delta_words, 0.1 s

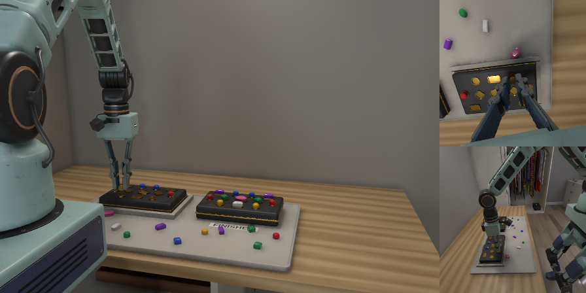R -267 330 1020, 0 100 0, -99 0 12, 14. Base. Camera 417, 0 23 97, 100 0 0

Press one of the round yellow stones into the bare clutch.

R near 1 tipaway 0 close 14
